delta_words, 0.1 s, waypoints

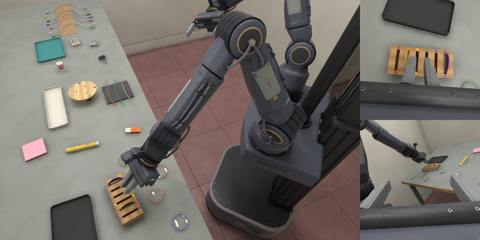R 96 532 881, -41 7 -91, -85 33 41, 110. L -152 714 314, -55 77 -33, -52 0 85, 14. Camera 1609, 1 78 63, 100 -2 0

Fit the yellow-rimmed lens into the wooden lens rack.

R away 1 L right 12 down 6 near 21 tipaway 0
